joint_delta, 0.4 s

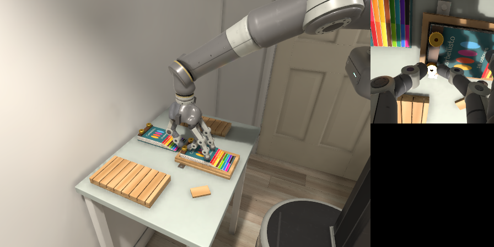R joints -54 79 -54 84 54 66 142, 637 214 69, 0 0 -100, -100 1 0, 14, tips 0 -20 175, 30 95 176, 0 18 178, -30 94 176. Torso joints 892. Base. Camera 368 869 599, 32 -79 -53, -93 -37 -1

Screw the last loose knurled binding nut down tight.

R477535453496536545726486t500503500i500503498m500492497r500503498
